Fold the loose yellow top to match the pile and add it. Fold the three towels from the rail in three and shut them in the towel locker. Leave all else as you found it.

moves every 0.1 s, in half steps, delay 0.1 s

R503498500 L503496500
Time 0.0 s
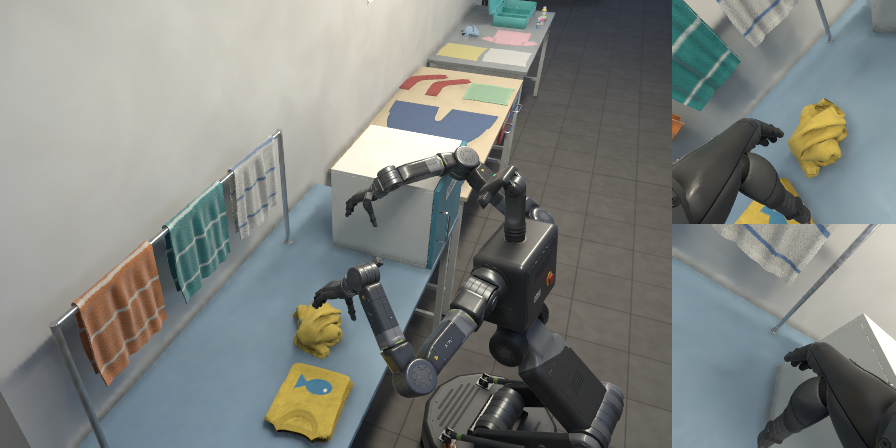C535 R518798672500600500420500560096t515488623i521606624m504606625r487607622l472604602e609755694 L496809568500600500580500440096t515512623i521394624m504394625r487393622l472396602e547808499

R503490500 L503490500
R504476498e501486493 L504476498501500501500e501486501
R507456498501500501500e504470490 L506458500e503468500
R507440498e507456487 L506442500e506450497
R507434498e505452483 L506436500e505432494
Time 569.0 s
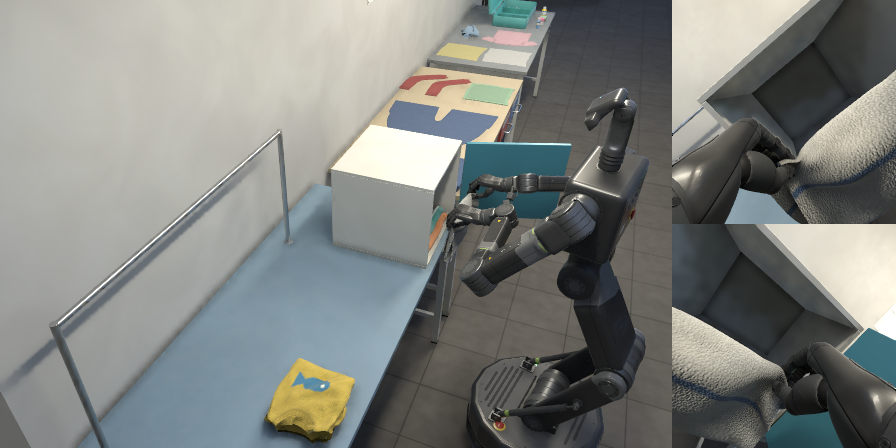C535 R633813732453584528428446543000t523548621i522565627m503556625r487551622l473553609e751794720 L604813684453584528572555457000t516461624i522446627m502449628r487453622l472451609e607798590

R496476519506494511500 L503476511508494515500
R492472523509492514500 L501474517509492520500
R488470524509492517500 L499474518511492521500
R482472525509492517500 L494476519512492522500
R478476523509492517500 L489478517513492524500
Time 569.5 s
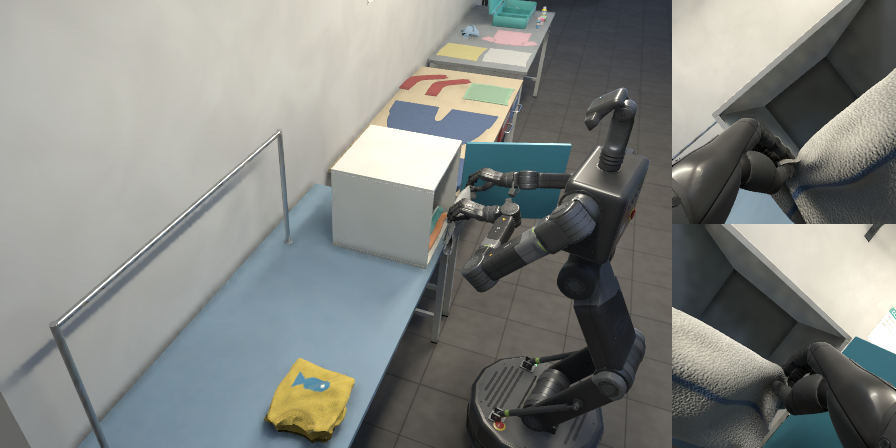C535 R631808737444577529432436536000t523548621i522565627m503556625r487551622l473553609e753792721 L604808688441574531566567465000t516461624i522446627m502449628r487453622l472451609e609798594

R472480524510492518500 L485482516513492524500e502494524
R470486521509492520500 L483486515512492522500
R465490519508496515500 L476488513510494518500
R459494517506498511500 L469492512508496515500
R448494520505500510500 L457494517506498514500
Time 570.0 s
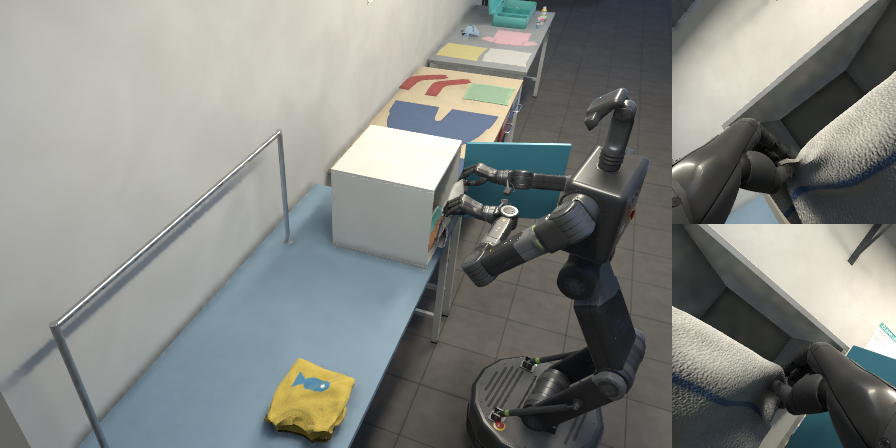C535 R623804743432567531439426528000t523548621i522565627m503556625r487551622l473553609e750796719 L599804692427560533554580475000t516460624i523445627m502449628r487453622l472451609e610797599

R443496523505500510500 L447494521506498511500
R437496526503502508500 L437494526505498510500e483480512
R436496527504502507500 L433494528505498510500e483478515
R433496528504502507500 L432496529506500511500e485478516
R436498527503502508500 L433498528506500511500e491482516
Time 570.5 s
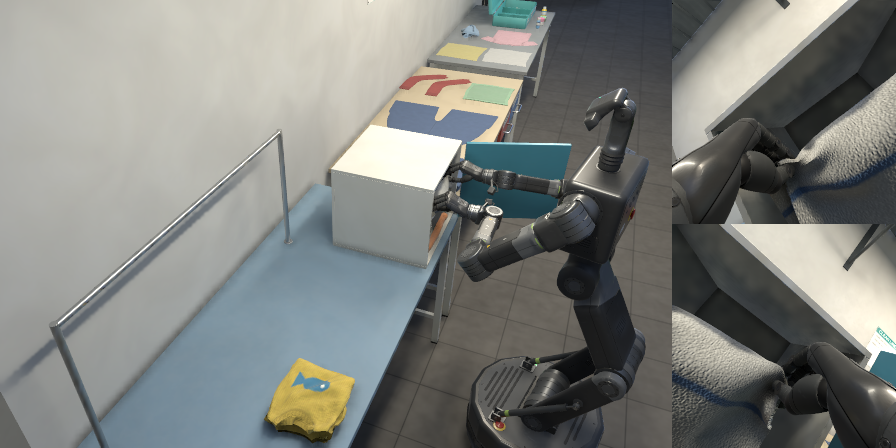C535 R608804749428561533444421526000t523548621i522565627m503556625r487551622l473553609e735801717 L585803698421551534547586479000t516460624i523445627m502449628r487453622l472451609e607794602

R437496526503502508500 L437496526505500510500e492482517
R443496523 L443496523503498508500
R444496522503500503500 L447498521504498507500
R447498521503500503500 L448500520503500506500
R447498521 L448498520502500504500
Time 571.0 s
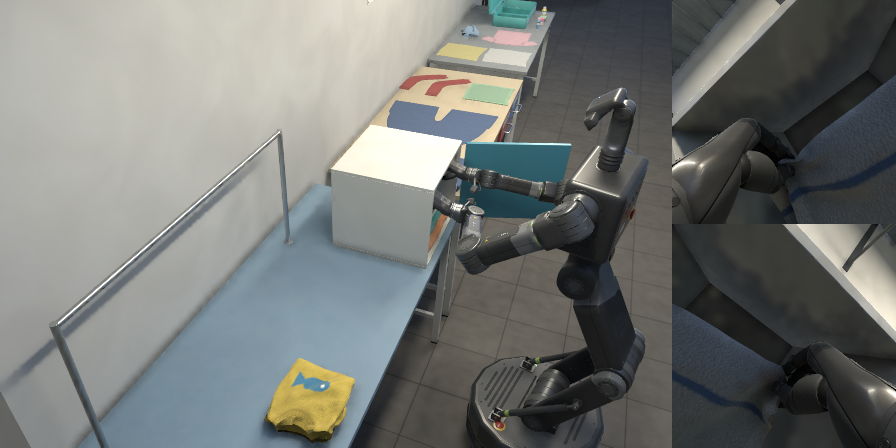C535 R592804756426557535448418524000t523549621i522565627m503556625r487551622l473553609e716803714 L569803706417544535540590483000t516460624i523445627m502449628r487453622l472451609e606789607

R447498521500502503500 L448496520502500504500
R447498521 L451498520503498506500
R450500521 L452500518
R451500520501502501500 L455498518502498504500
R454500520 L457498517502498504500
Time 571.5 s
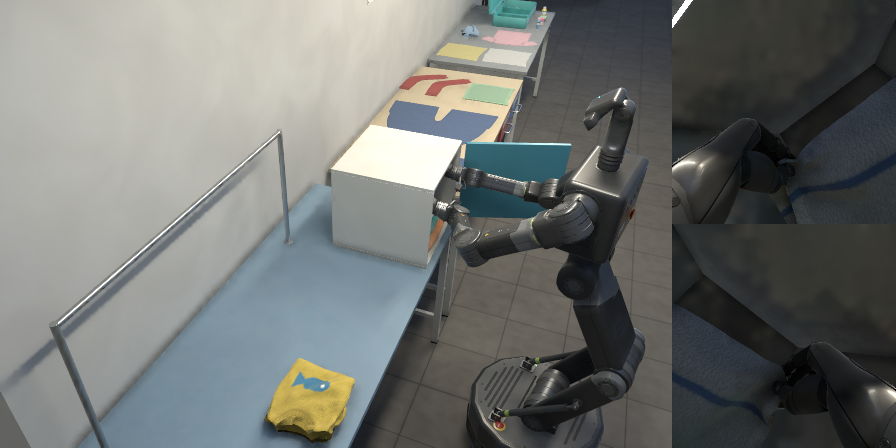C535 R581804762426557536449418525000t523549621i522565627m503556625r487551622l473553609e703801712 L558803710416541535538591484000t516460624i523445627m502449628r487453622l472451609e607787612

R457500517 L461500518503500506500
R462500517 L465500514
R471500511 L473500511
R480498506 L480498506501498501500
R490498502
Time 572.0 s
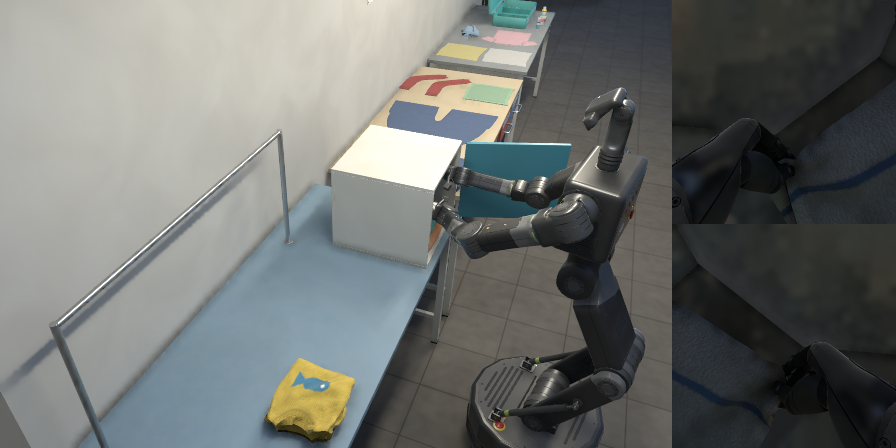C535 R571805766426556536450417525000t523549621i522565627m503556625r487551622l473553609e689796708 L549804715415538535535592486000t516460624i523445627m502449628r487453622l472451609e609784618

R497496500501502501500
hold
hold
hold
hold
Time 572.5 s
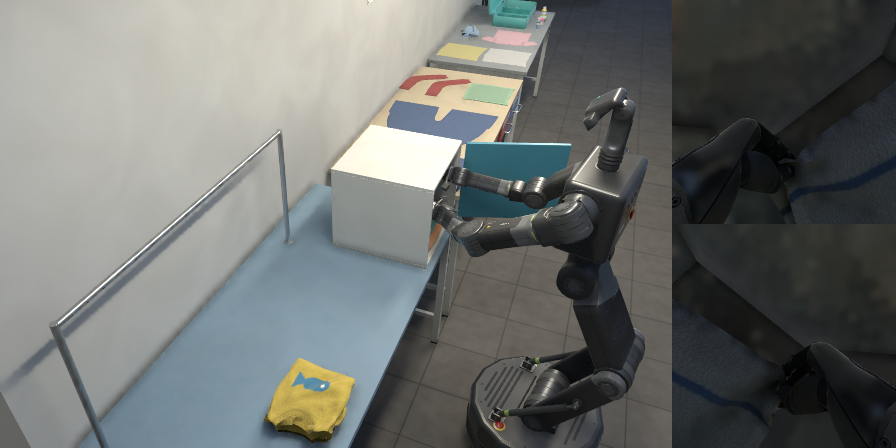C535 R570806766426556537450417525000t523549621i522565627m503556625r487551622l473553609e686795706 L548803715414538535535593486000t516460624i523445627m502449628r487453622l472451609e610783620

hold
R506494497
hold
hold
hold
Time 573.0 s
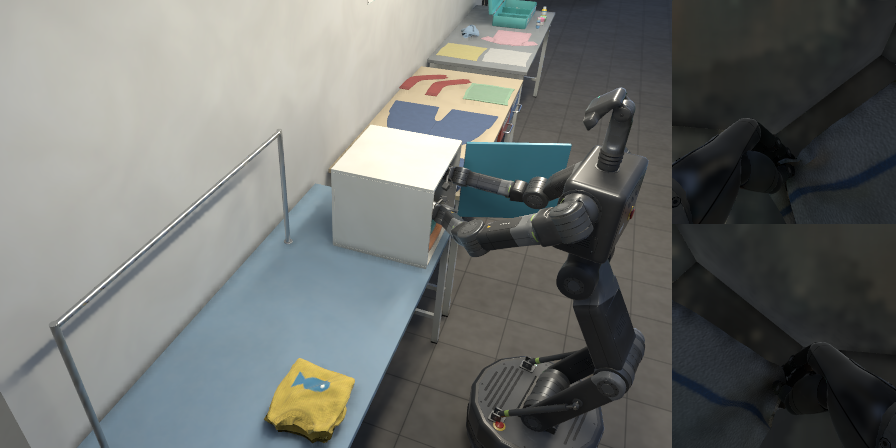C535 R571805766426556537450417525000t523549621i522565627m503556625r487551622l473553609e687796706 L548803715414538535535593486000t516460624i523445627m502449628r487453622l472451609e610783620

hold
hold
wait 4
R501502499500500500500 L501504499
R503510497 L501510499
R503520497 L503520497499500499500
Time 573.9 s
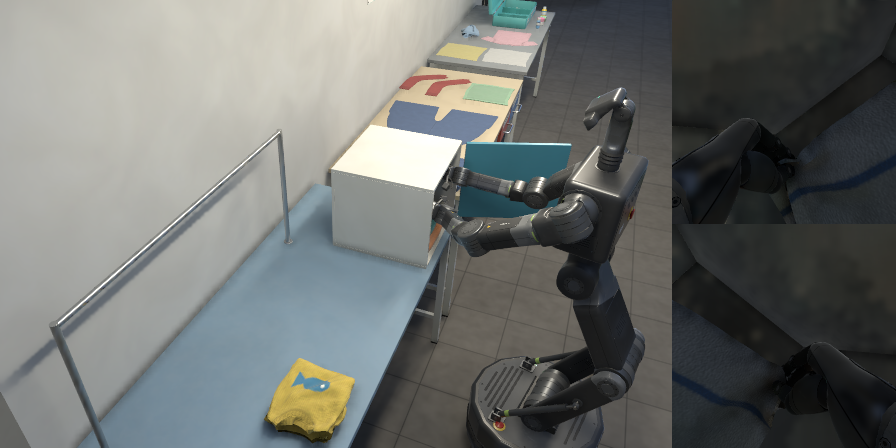C535 R570806767426556537450417525000t523549621i522565627m503556625r487551622l473553609e687796706 L548804715414538535535593486000t516460624i523445627m502449628r487453622l472451609e610783621

R503526497499500499500 L504524496497500497500
R503530497 L505530494498502496500
R504532496500500497500 L507532496498502496500
R510534493500498497500 L512534493497502494500e507506504
R515532492 L520532491497500494500
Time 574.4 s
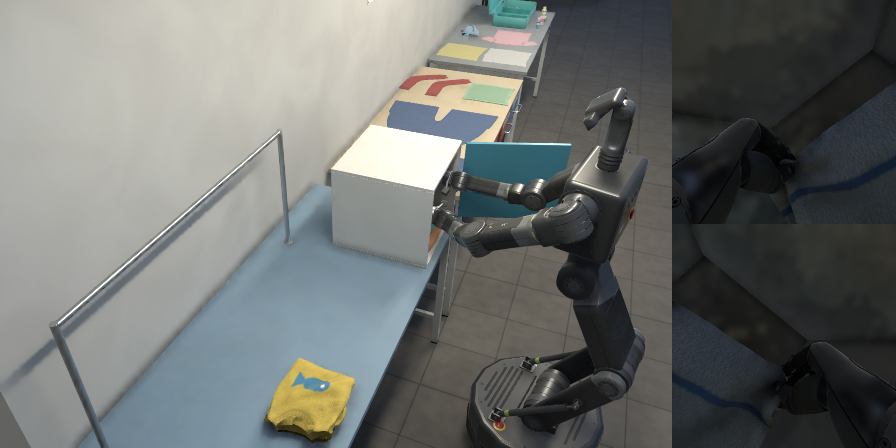C535 R571814766427557536448418525000t523549621i522565627m503556625r487551622l473553609e685796703 L549811715416541535537591484000t516460624i523445627m502449628r487453622l472451609e613785622

R524532489497500497500 L525530485498500493500
R526530486497500497500 L529532484498500493500
R529528484 L531532482497502494500
R529528486500500497500 L531532482497502494500
R529528486500500497500 L529532484497502494500
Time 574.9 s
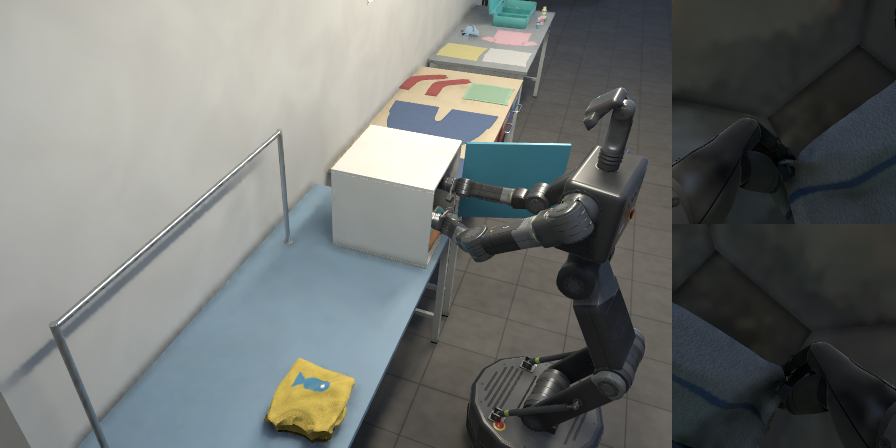C535 R576821764428559535447420526000t523548621i522565627m503556625r487551622l473553609e689800702 L555819712418545534542589482000t516460624i523445627m502449628r487453622l472451609e613788619

R529526486498498496500 L529532484497500492500
R529528484 L528532485497500492500
R531526485 L528534485497500492500
R529526484499500499500 L525532485497500494500
R529522486498500496500 L526532484498500493500
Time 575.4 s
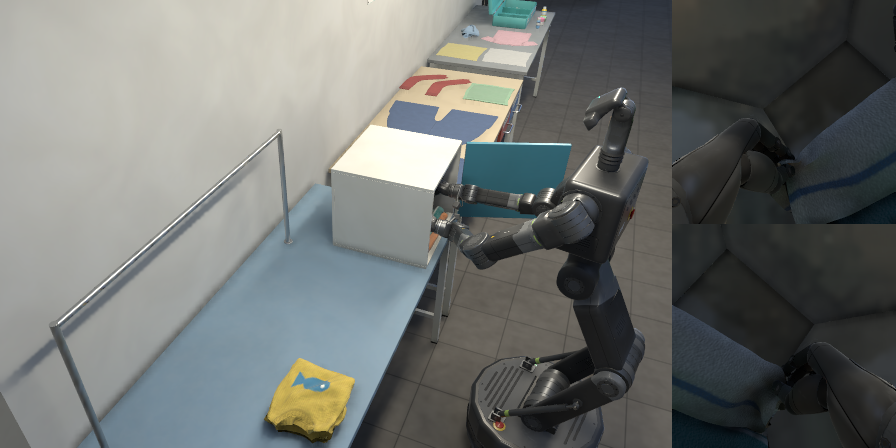C535 R583829761429562534444421526000t523548621i522565627m503556625r487551622l473553609e696805700 L562828709421551534547586480000t516460624i523445627m502449628r487453622l472451609e615793615

R529518486498498496500 L526526484497502492500
R529518486498498496500 L528526485495502490500
R529514486498498496500 L528522485495502490500
R526514486498498496500 L526520486495502490500
R525510488498498496500 L525518485497502492500e497506486
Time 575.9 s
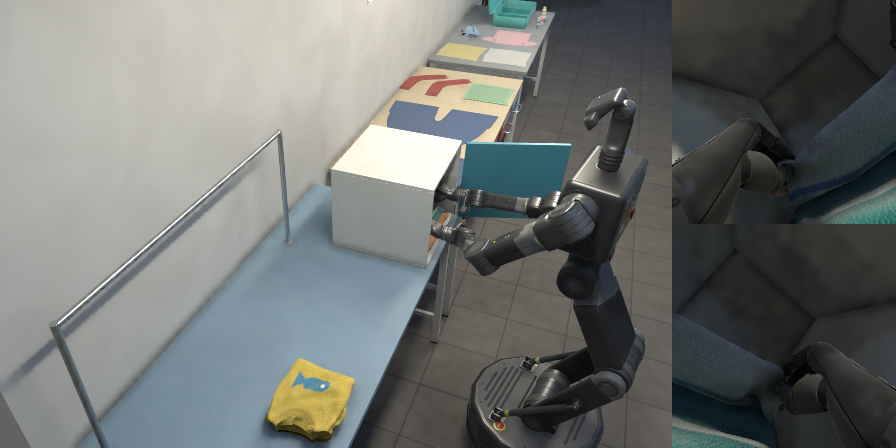C535 R589834758431564532441424527000t523548621i522565627m503556625r487551622l473553609e704808700 L568835706425557533552582477000t516460624i523445627m502449628r487453622l472451609e616796611

R522510488 L521514487497502492500
R518504492497500497500 L517510488497500494500
R512502493 L512506493497500494500
R507498496 L508504494
hold
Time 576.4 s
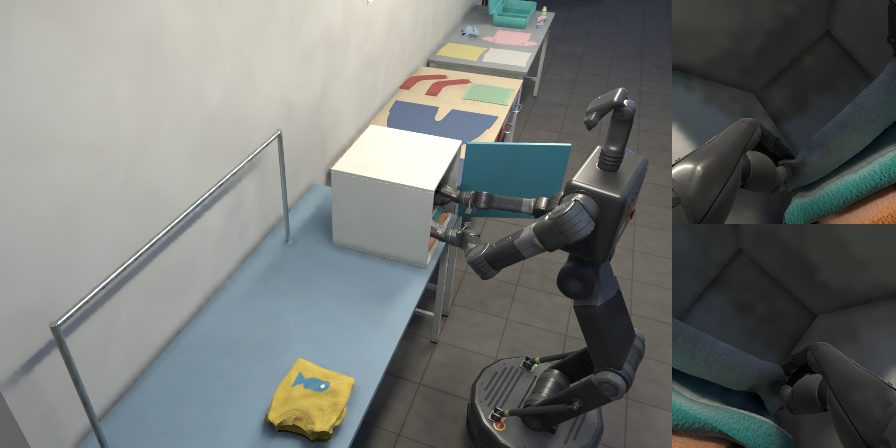C535 R594836756432567530439426528000t523548621i522565627m503556625r487551622l473553609e710809701 L573839704429563532557578474000t516460624i523445627m502449628r487453622l472451609e616798608

hold
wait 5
R503498497 L503496494
R507498496 L505496494
R510498493501500499500 L508498494
R511498494 L511500494
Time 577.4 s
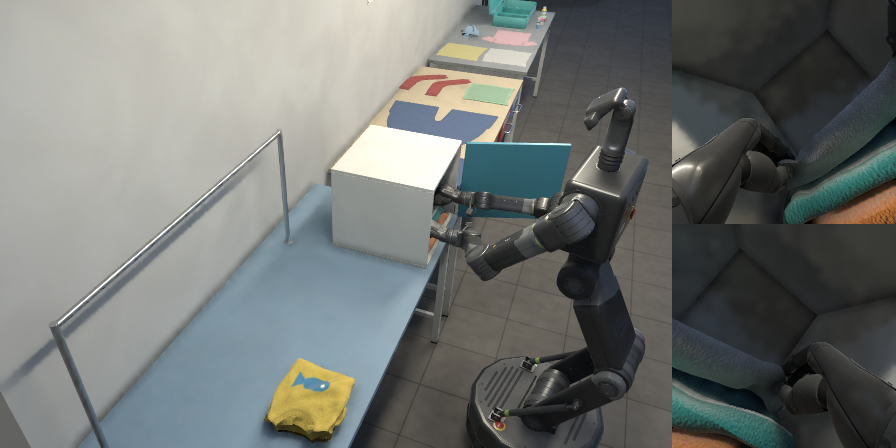C535 R595837755432567530439426528000t523548621i522565627m503556625r487551622l473553609e711809701 L574839703429563532557578474000t516460624i523445627m502449628r487453622l472451609e616798608

R511498494 L512500493
R511500494t499531480 L511498491501498501500t505459475r500500499
R508498494t497523487i498472489m502492496r500501500l500501500 L508496494t504467483i496523490m503512493r500498500l500498500
R507496496t494503499i499484495m501498499r500505500l500505500 L507496496t501484495i498511496m502504496r500495500l500495500
R506494497t492488503i499494498m501503500r500508500l500507500 L506494497t499503500i498494499m500493497r500489500l500489500
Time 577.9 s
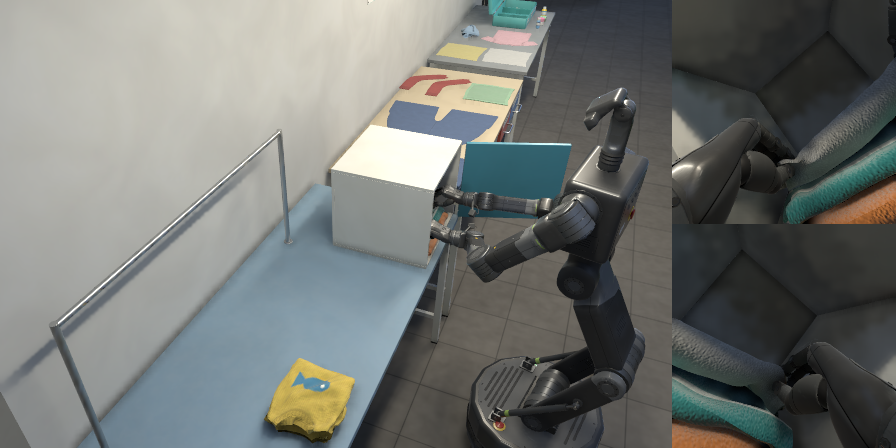C535 R597837754433567531439426527000t523548621i522565627m503556625r487552622l473554609e714810701 L576839702429563532557578474000t516460624i523445627m504448628r487452622l472451609e617799607

R507494496t490487503i498493498m500502500l500506500 L504494496t498500500i498500498m498498497r500495500l500495500
R505492494t491484502i499498498m500507500r500508500l500508500 L504492496t498506500i498497497m499495497r500492500l500494500
Rt494491501i499498499m500504501r500503500l500504500 L504494496t499503500i499500498m500498499r500497500
R504492496t497490500i500504499m500506500r500506500l500506500 L504494496t499508499i499494498m500492499r500492500l500493500
R506494497t501499500i500503500m500502500r500502500l500503500 L504494496t500504500i500497500m501497501r500496500l500495500
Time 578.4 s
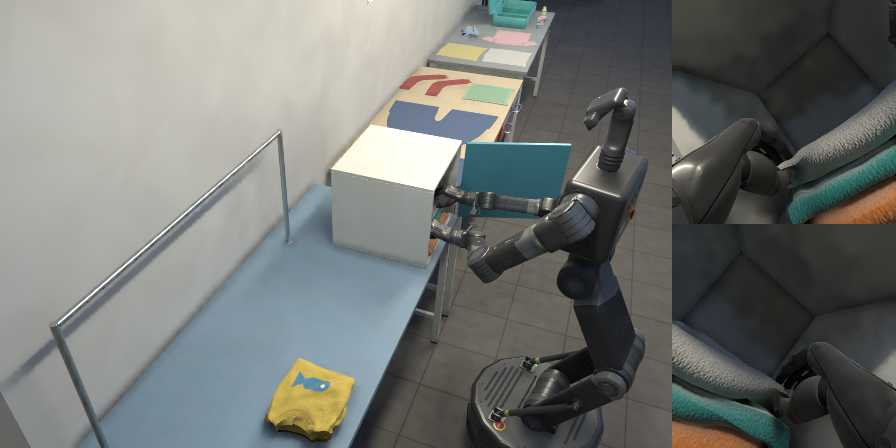C535 R598836754433567531439426527017t513529625i521561625m504562625r487562622l473564609e716810701 L577839702429563532557578474009t515465624i521441625m503441624r487441622l472441609e617799606

R507492496t503499500i500506501m500504500r500505500l500505500 L506492497t500507500i500493501m500493501r500492500l500492500
R505492494i500504501l500503500 L507492496t500504500m500496501r500495500
R508492494t501498500i500504500m500503500r500504500l500504500 L508494494t500505500i500495501m500495500r500495500l500494500
R510494493t500499500m500501500r500501500l500501500 L510494493t500502500m500498500l500497500
R514494491t500499500i500502500m500502500r500502500l500502500 L515494492t500502500m500498500r500498500l500498500
